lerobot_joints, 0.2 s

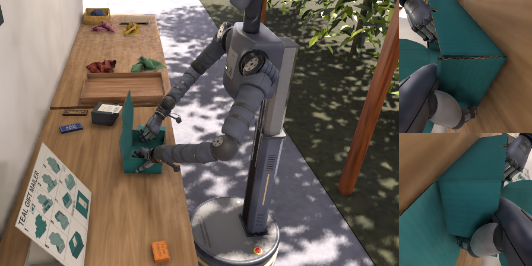R joints 20 42 -62 97 17 -20 -32, 495 -121 19, 69 -6 -72, 10 100 0, 0, tips 14 38 124, 21 51 124, 4 52 124, -13 51 121, -27 51 109. L joints 42 43 -81 86 92 -14 -98, 535 121 26, 65 -11 -75, 18 98 1, 14, tips 17 -31 124, 22 -60 125, 4 -61 126, -13 -61 122, -28 -62 109. Torso joints 809. Base. Camera 566 1479 1062, -18 -83 -53, -98 19 5
{"right_j1.pos": 20.3, "right_j2.pos": 41.5, "right_j3.pos": -61.8, "right_j4.pos": 97.3, "right_j5.pos": 17.2, "right_j6.pos": -19.6, "right_j7.pos": -32.3, "right_grip.pos": 0, "right_thumb_x.pos": 13.6, "right_thumb_y.pos": 38.3, "right_thumb_z.pos": 124.3, "right_index_x.pos": 20.9, "right_index_y.pos": 51.2, "right_index_z.pos": 124.5, "right_middle_x.pos": 4.0, "right_middle_y.pos": 52.0, "right_middle_z.pos": 124.4, "right_ring_x.pos": -12.7, "right_ring_y.pos": 51.3, "right_ring_z.pos": 121.5, "right_little_x.pos": -27.2, "right_little_y.pos": 50.8, "right_little_z.pos": 109.3, "left_j1.pos": 42.2, "left_j2.pos": 43.0, "left_j3.pos": -81.0, "left_j4.pos": 85.6, "left_j5.pos": 92.2, "left_j6.pos": -14.5, "left_j7.pos": -98.3, "left_grip.pos": 15, "left_thumb_x.pos": 16.7, "left_thumb_y.pos": -31.2, "left_thumb_z.pos": 124.3, "left_index_x.pos": 21.6, "left_index_y.pos": -59.9, "left_index_z.pos": 125.5, "left_middle_x.pos": 4.2, "left_middle_y.pos": -60.7, "left_middle_z.pos": 125.7, "left_ring_x.pos": -12.5, "left_ring_y.pos": -61.3, "left_ring_z.pos": 121.9, "left_little_x.pos": -28.0, "left_little_y.pos": -61.9, "left_little_z.pos": 109.3, "t1.pos": 809.4, "forward.pos": 0.0, "left.pos": 0.0, "turn_left.pos": 0.0}

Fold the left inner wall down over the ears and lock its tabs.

{"right_j1.pos": 19.9, "right_j2.pos": 40.7, "right_j3.pos": -62.3, "right_j4.pos": 94.2, "right_j5.pos": 16.3, "right_j6.pos": -16.7, "right_j7.pos": -33.2, "right_grip.pos": 0, "right_thumb_x.pos": 16.6, "right_thumb_y.pos": 52.0, "right_thumb_z.pos": 119.9, "right_index_x.pos": 20.9, "right_index_y.pos": 47.9, "right_index_z.pos": 123.4, "right_middle_x.pos": 4.3, "right_middle_y.pos": 50.4, "right_middle_z.pos": 124.3, "right_ring_x.pos": -12.0, "right_ring_y.pos": 49.7, "right_ring_z.pos": 120.9, "right_little_x.pos": -26.8, "right_little_y.pos": 49.8, "right_little_z.pos": 109.2, "left_j1.pos": 40.2, "left_j2.pos": 42.5, "left_j3.pos": -78.5, "left_j4.pos": 84.3, "left_j5.pos": 97.3, "left_j6.pos": -15.6, "left_j7.pos": -105.4, "left_grip.pos": 17, "left_thumb_x.pos": 15.7, "left_thumb_y.pos": -31.2, "left_thumb_z.pos": 124.3, "left_index_x.pos": 21.6, "left_index_y.pos": -63.3, "left_index_z.pos": 125.4, "left_middle_x.pos": 4.3, "left_middle_y.pos": -62.7, "left_middle_z.pos": 125.7, "left_ring_x.pos": -12.7, "left_ring_y.pos": -63.6, "left_ring_z.pos": 121.9, "left_little_x.pos": -27.7, "left_little_y.pos": -65.0, "left_little_z.pos": 109.3, "t1.pos": 808.6, "forward.pos": 0.2, "left.pos": 0.0, "turn_left.pos": 0.0}
